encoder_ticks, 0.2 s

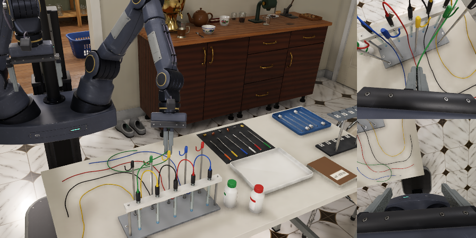R joints 92 -41 101 88 20 87 9, 376 -30 1162, 0 0 -100, 0 -100 0, 110. L joints 21 25 3 104 1 22 -47, 529 319 950, 46 -18 -87, -36 -93 0, 2. Torso joints 533. Camera 1388 21 1573, -81 31 -49, 35 94 2
3091,1581,3194,3050,2281,3042,2152,110,2292,2332,2081,3232,2064,2301,1518,2,533

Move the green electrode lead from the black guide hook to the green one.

3091,1581,3194,3050,2281,3042,2152,110,2318,2374,2104,3248,2075,2234,1495,0,533
